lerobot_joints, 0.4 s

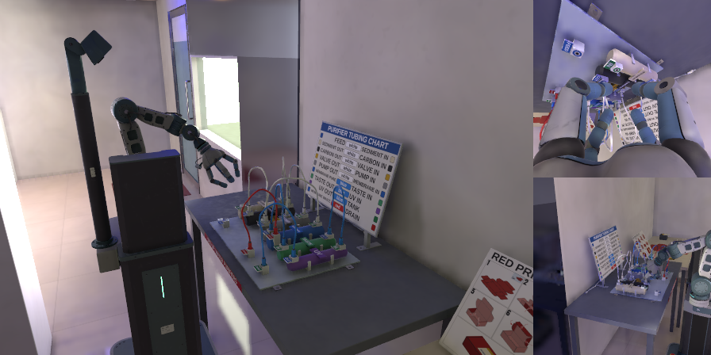R joints 6 81 -16 138 28 23 -10, 95 -368 189, -40 -51 -76, 1 -83 55, 51, tips 0 -35 158, 35 0 158, 0 35 157, -35 0 157. Torso joints 573. Base. Camera -1439 119 728, 87 -37 -32, -40 -92 -2
{"j1.pos": 5.6, "j2.pos": 81.3, "j3.pos": -15.8, "j4.pos": 137.6, "j5.pos": 28.0, "j6.pos": 23.0, "j7.pos": -9.7, "grip.pos": 32, "thumb_x.pos": 0.0, "thumb_y.pos": -34.6, "thumb_z.pos": 157.8, "index_x.pos": 34.9, "index_y.pos": 0.0, "index_z.pos": 157.6, "middle_x.pos": 0.0, "middle_y.pos": 34.9, "middle_z.pos": 157.4, "ring_x.pos": -35.0, "ring_y.pos": 0.0, "ring_z.pos": 157.4, "t1.pos": 573.1, "forward.pos": 0.0, "left.pos": 0.0, "turn_left.pos": 0.0}

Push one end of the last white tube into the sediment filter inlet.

{"j1.pos": 5.6, "j2.pos": 81.4, "j3.pos": -15.9, "j4.pos": 137.6, "j5.pos": 28.0, "j6.pos": 23.0, "j7.pos": -9.8, "grip.pos": 32, "thumb_x.pos": 0.0, "thumb_y.pos": -34.6, "thumb_z.pos": 157.8, "index_x.pos": 35.5, "index_y.pos": 0.0, "index_z.pos": 157.7, "middle_x.pos": 0.0, "middle_y.pos": 35.6, "middle_z.pos": 157.7, "ring_x.pos": -35.1, "ring_y.pos": 0.0, "ring_z.pos": 157.4, "t1.pos": 573.1, "forward.pos": 104.9, "left.pos": 0.0, "turn_left.pos": 0.0}
